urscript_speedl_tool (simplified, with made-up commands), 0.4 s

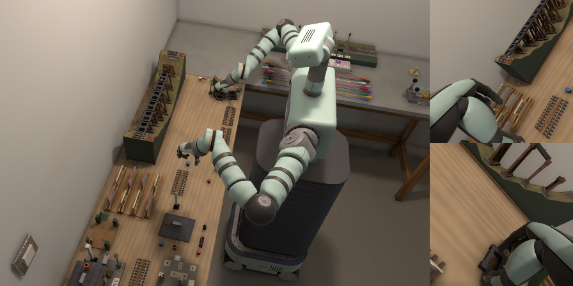R 117 1381 1473, 0 100 0, -98 0 18, 22, tips 13 15 105, 13 62 105, 5 36 58. L -23 1162 891, 0 100 0, 91 0 -42, 39, tips 13 -4 104, 13 -74 105, 5 -36 62. Base. Camera 1394, 5 76 64, 100 -7 0

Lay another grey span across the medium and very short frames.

right: speedl(in_tool([-0.002, 0.000, -0.025, 0.00, 0.00, 0.00]), a=5)
right: rq_move(232)
right: set_thumb([0.000, 0.000, 0.000])
right: set_index([0.000, 0.000, 0.000])
right: set_middle([0.000, 0.000, -0.010])
left: speedl(in_tool([0.000, 0.000, 0.000, 0.00, 0.00, 0.00]), a=5)
left: rq_move(132)
left: set_thumb([0.000, 0.000, 0.000])
left: set_index([0.000, 0.000, 0.000])
left: set_middle([0.000, 0.000, 0.000])
set_base([0.000, 0.000, 0.000])
